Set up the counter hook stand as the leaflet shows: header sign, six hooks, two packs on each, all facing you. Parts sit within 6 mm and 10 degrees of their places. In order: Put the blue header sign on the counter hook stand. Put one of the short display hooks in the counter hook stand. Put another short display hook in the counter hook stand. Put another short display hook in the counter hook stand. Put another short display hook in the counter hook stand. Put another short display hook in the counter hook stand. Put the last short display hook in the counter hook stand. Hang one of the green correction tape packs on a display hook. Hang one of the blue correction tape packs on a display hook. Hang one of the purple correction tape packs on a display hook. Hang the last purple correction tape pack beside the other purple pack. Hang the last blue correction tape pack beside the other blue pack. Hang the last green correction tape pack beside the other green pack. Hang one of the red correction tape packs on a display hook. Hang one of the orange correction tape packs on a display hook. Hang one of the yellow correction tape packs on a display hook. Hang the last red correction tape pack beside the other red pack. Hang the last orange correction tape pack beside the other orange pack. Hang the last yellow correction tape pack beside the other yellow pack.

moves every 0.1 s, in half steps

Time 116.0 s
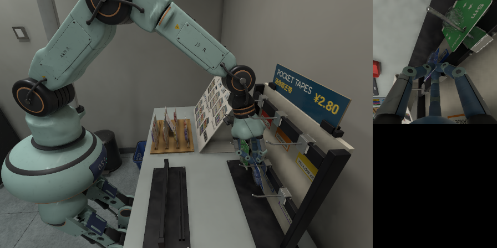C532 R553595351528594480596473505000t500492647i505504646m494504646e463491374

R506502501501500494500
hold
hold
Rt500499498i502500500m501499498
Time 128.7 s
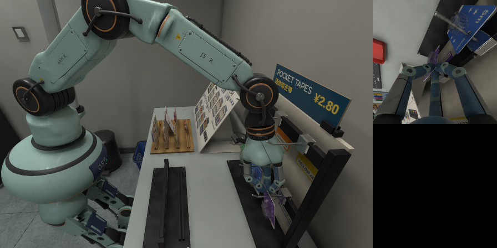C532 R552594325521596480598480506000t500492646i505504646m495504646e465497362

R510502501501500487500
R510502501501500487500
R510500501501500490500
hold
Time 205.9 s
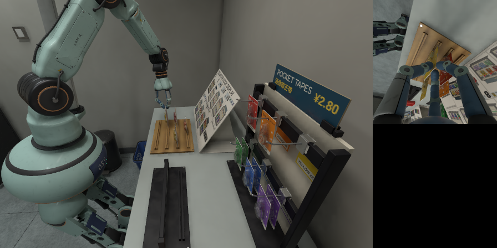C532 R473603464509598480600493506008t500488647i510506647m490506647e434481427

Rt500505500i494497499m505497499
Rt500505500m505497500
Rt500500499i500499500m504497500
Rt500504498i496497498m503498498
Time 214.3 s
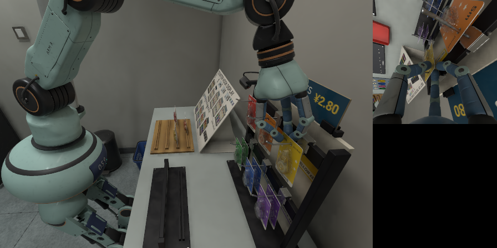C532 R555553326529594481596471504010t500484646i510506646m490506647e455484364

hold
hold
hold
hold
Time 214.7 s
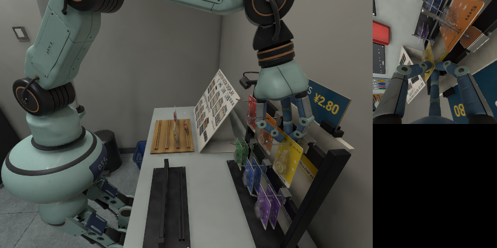C532 R555553326529594481596471504010t500484646i510506646m490506647e455484364

hold
hold
hold
R500488504
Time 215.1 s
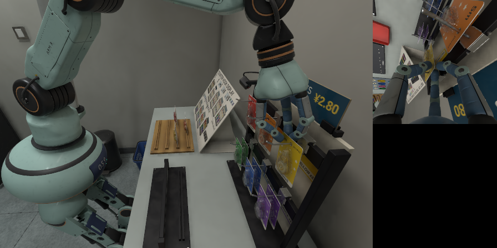C532 R555553326529594481596471504010t500484646i510506646m490506647e455484364

R498478508
R496476509
R498478508
R496486505
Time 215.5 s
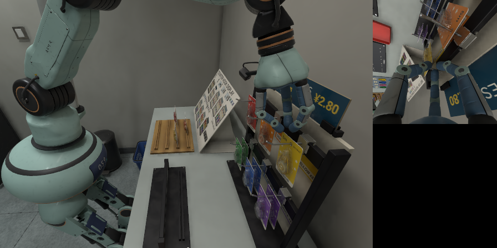C532 R554548328529594481596471504010t500484646i510506646m490506647e454483365

R489496502499500503500
R470500498500498507500
R445498495497498511500
R419496492498498515500
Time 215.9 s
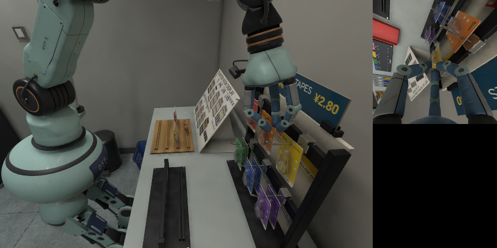C532 R545548327524595480597476505010t500484646i510506646m490506647e450479366

R404496494498498520500
R398500507497498521500
R404506527498498520500
R427514557500500514500
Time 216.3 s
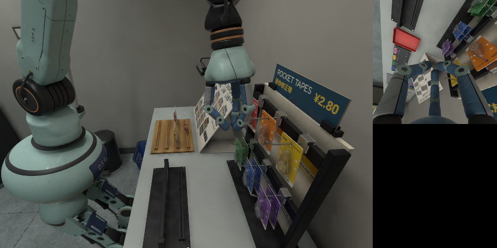C532 R524549331512597479599489507010t500484646i510506646m490506647e438470370

R452522585
R465528598500500504500
R470528602
R471528601
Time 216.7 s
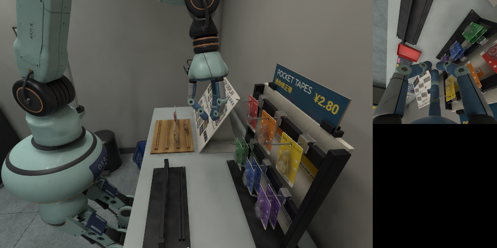C532 R516555352510597479599492507010t500484646i510506646m490506647e431466377

R471528601
R471526601
R471526601
R471528601
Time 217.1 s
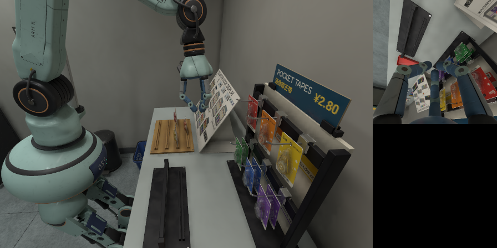C532 R510561374509597478599492507010t500484646i510506646m490506647e427464383

R471528601
R471528601
R470528599
R471530601
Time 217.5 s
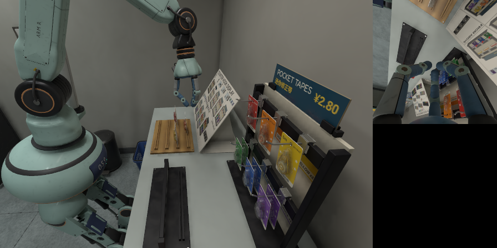C532 R504567396509597478599492507010t500484646i510506646m490506647e426464389

R471528601
R471528601503500501500
R470528599
R471528601
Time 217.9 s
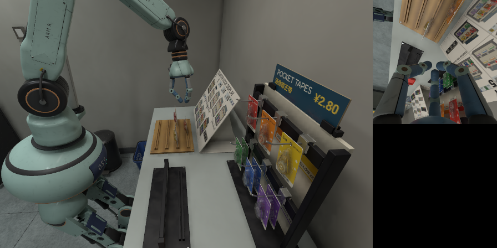C532 R498573418509597479599492506010t500484646i510506646m490506647e428465396

R471528601
R470528599
R471528601
R471528601
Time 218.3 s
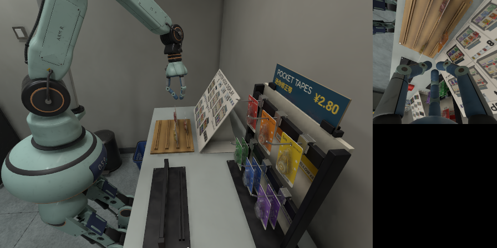C532 R492579440509597479599492506010t500484646i510506646m490506647e431469406

R471530601
R470530599
R473530595
R476540579
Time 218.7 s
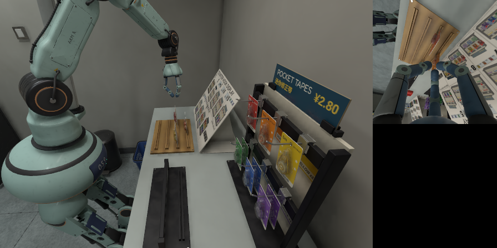C532 R486586461509597479599492506010t500484646i510506646m490506647e434476418

R483552556
R492550529
R497538511
R501520502
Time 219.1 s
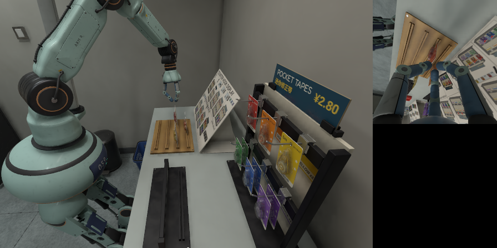C532 R484595467509597479599492506010t500484646i510506646m490506647e437482426

R500506500502500499500
hold
hold
R502510496501500502500t500499500i504503500m495503500
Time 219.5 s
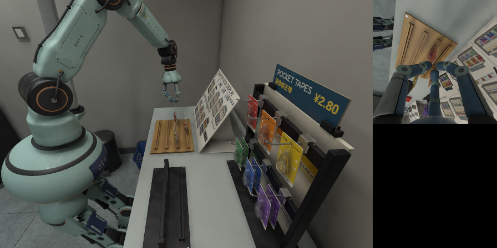C532 R484596467509597480599492506010t500484646i510506646m490506647e437482426

R503520493
R503526493
R500526493m498501500
R498526494
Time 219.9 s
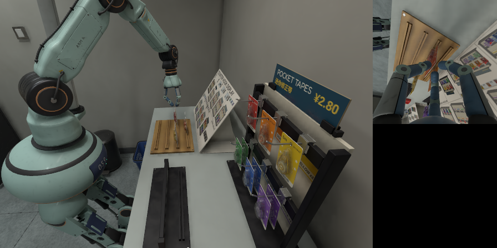C532 R485601466509598480600492506017t500483646i514509646m485508647e439484427

R501520497
R502510499
R502504499
hold
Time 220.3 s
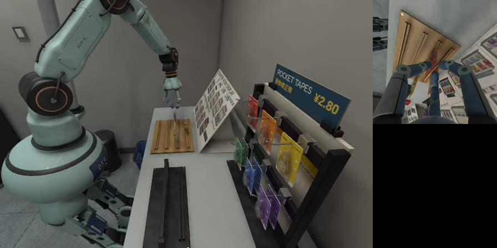C532 R485603465509598480600492506017t500483646i514509646m485508646e439485428

hold
Rt500504500i496497500m504498500
hold
Rm504498500
Rt500504500i496497500m504497500
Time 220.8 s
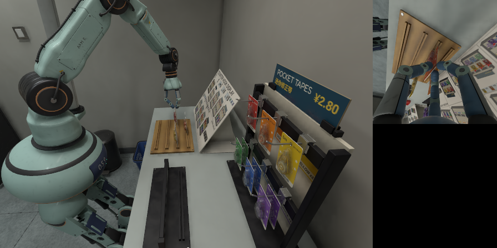C532 R485603465509598480600492506010t500487646i511506646m488507647e440485428

Rt500504500i496498500m504498500
Ri496498500m504497500
Rt500499500i495497500m505497500
Ri500500499m505497500
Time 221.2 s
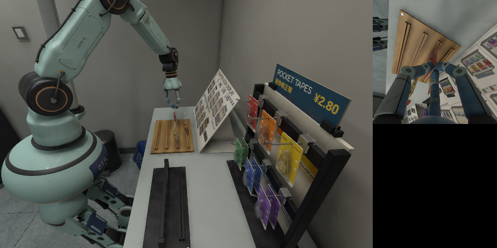C532 R485603465509598480600492506003t500489647i508505647m492505647e439485428

Rt500503498i496497497m504497497
Rt500510496i489494493m510494493
Rt500515493i483490488m516490487
Rt500515492i482489487m518490486
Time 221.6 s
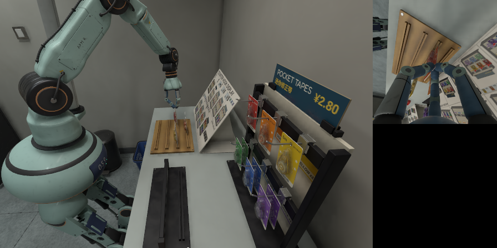C532 R485603465509598480600492506000t500490646i506504646m494504646e440485428

R500498500m517490487
R500488500i483490488
R498476501
R498456501
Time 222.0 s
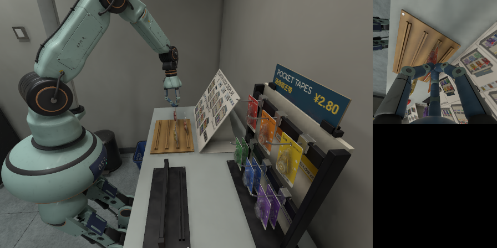C532 R485601465509598480599492506000t500491646i506504645m495503646e439484427

R499436498
R499414498
R500398500
R501396497
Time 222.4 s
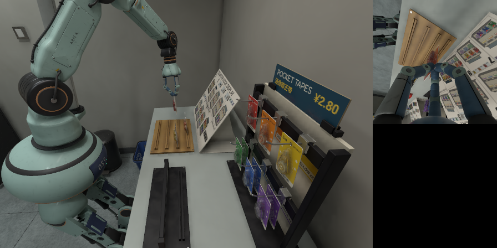C532 R485583465509598480599492506000t500491646i506504645m495503646e433476421

R504404491499502503500
R513430464
R523454436
R532472411499500503500
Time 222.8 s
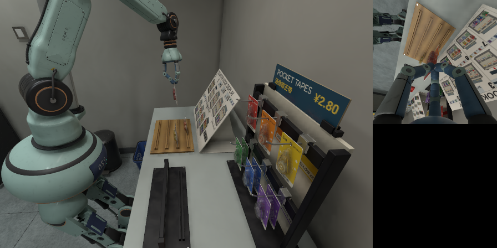C532 R487567457508598480600493506000t500491646i506504645m495503646e429470412

R536478399498500504500
R537482397
R536482399
R537482397498500501500
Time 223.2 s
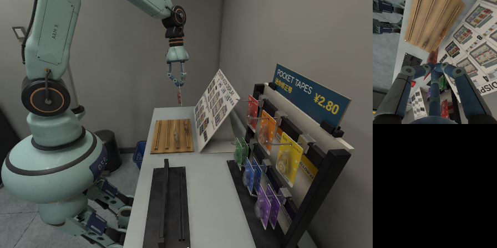C532 R494563438506598480600495506000t500491646i506504645m495503646e427466401

R537482397498502504500
R537482397
R537482397497500502500
R535482398
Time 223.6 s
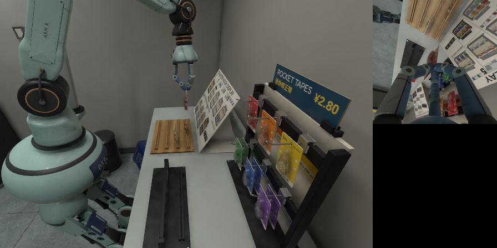C532 R502559413504598480600497505000t500491646i506504645m495503646e427465393

R538482398498500501500
R538482398499500503500
R536484399498500504500
R541484401
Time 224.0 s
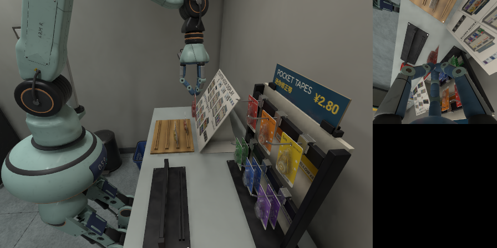C532 R510555390502598480600499505000t500491646i506504645m495503646e429465388

R548486411
R559490437498502501500
R566494463
R557498485497500499500
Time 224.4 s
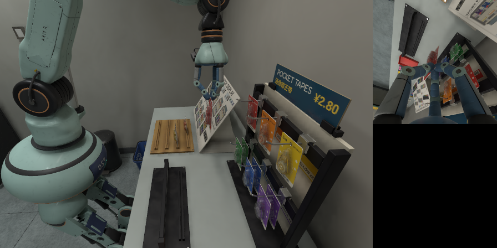C532 R522552376500598480600501504000t500491646i506504645m495503646e438470384

R539500499
R521500503
hold
hold
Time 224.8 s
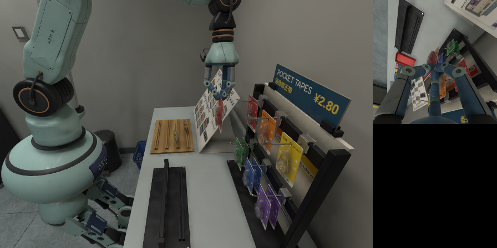C532 R527552375501598479600500505000t500491646i506504645m495503646e443473385

hold
R513496501499500503500
R527492502500500504500
R540490503499500506500
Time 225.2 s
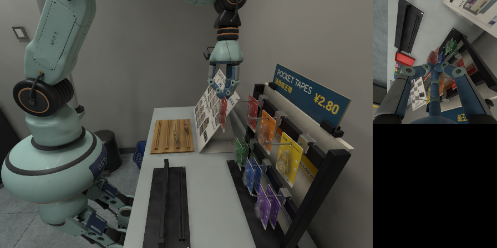C532 R531551376499598479600502505000t500491646i506504645m495503646e446475385

R544490503499500506500
R535496504500500504500
R524504501
R517508501
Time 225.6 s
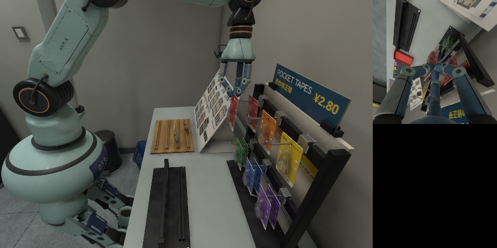C532 R538550376496598479600505505000t500491646i506504645m495503646e454482385

R517510501500500496500
R517510501
R515510502500500496500
R515508502502500492500
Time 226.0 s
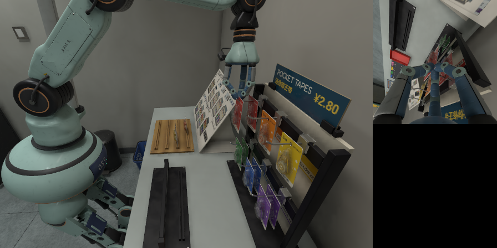C532 R542553376499598479600502505000t500491646i506504645m495503646e457484386

R515504502501500487500
R517502501501500487500
R515502502500500488500
R514502500501500490500
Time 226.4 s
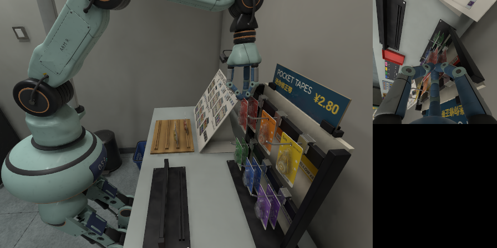C532 R545553377507598479600494504000t500491646i506504645m495503646e455483386

R513500501501500490500
hold
hold
hold
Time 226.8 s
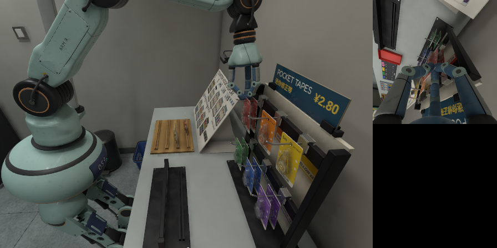C532 R547553377511597479599490504000t500491646i506504645m495503646e455482386

Rt500493500i503501501m497502501
Rt500495499
Rt500495499
Rt500496500
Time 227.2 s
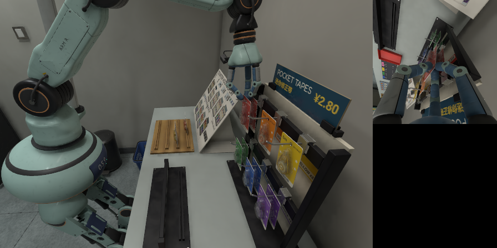C532 R547553377511597479599490504006t500486645i508504646m492505647e455482386

Rt500499501
hold
Rt500501501
Rt500500501
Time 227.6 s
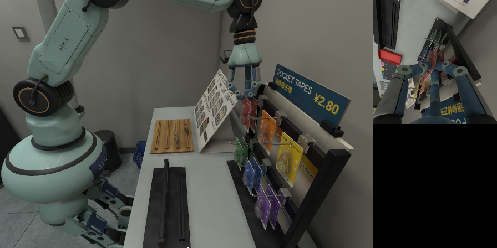C532 R547553377511597479599490504007t500485646i508505646m492505647e455482386

hold
hold
R500490504
R500480507
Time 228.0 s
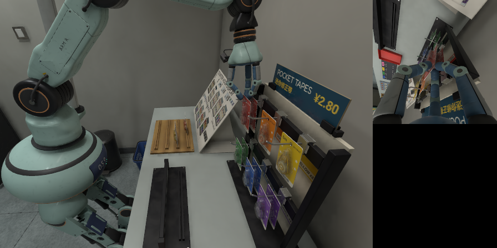C532 R547552377511597479599490504007t500485647i508505646m492505647e455482386

R498476508
R498478508
R496486505
R489496502
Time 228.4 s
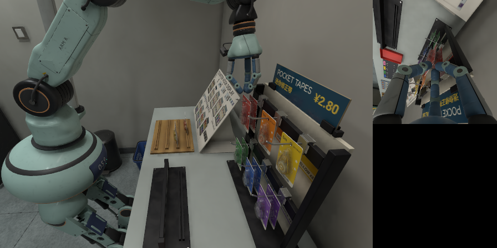C532 R546548379511597479599490504007t500485647i508505646m492505647e454481386

R470500498
R447498495
R423496494499498503500
R406498498
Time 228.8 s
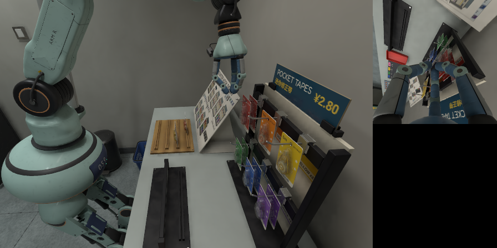C532 R533548378510597479599491506007t500485647i508505646m492505647e444473386

R406510519500498504500
R418524542
R440538566
R460546582
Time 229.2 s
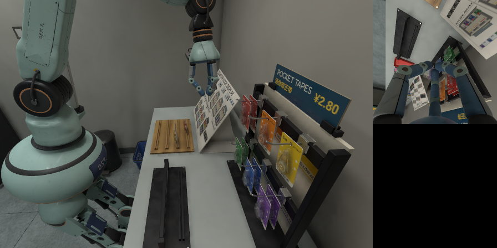C532 R517554389510597479599492506007t500485647i508505646m492505647e431466387

R469550590
R469550590
R469550590
R470550587
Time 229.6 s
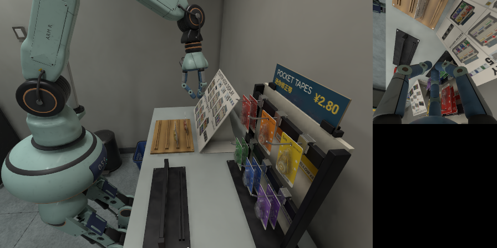C532 R511565409509597479599492506007t500485647i508505646m492505647e432467393

R470550587
R470550587
R469550590
R468550589503500501500
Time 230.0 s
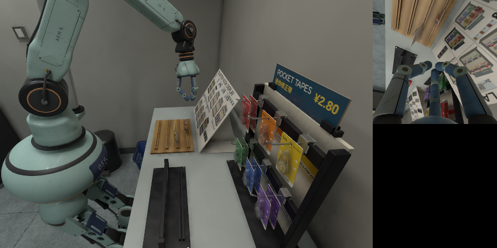C532 R505575425509597479600492506007t500485647i508505646m492505647e435470402

R468550589
R471552585
R477558569
R485562547
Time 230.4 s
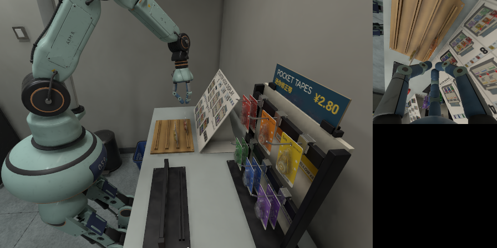C532 R499588445509597479600492506007t500485647i508505646m492505647e439476412

R491554523
R497538507
R500520500502500499500
hold
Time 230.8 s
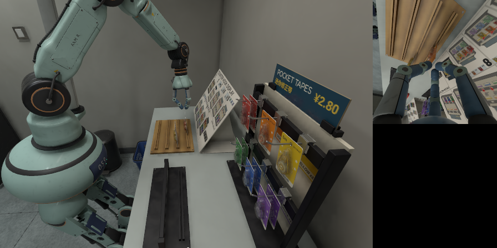C532 R498595446509597480600492506007t500485647i508505646m492505647e442480416

hold
hold
R501510497t500498500i506504500m494503500
R500522496501498502500
R501528494m494503500
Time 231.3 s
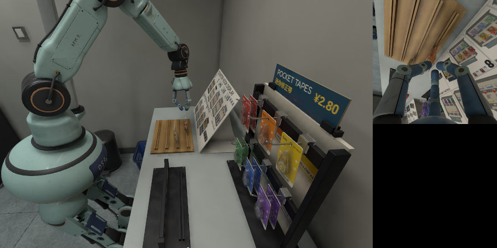C532 R498597446509598480600492506011t500484647i510506646m490506647e443481416

R503528493
R501526494
R500520496
R501512497
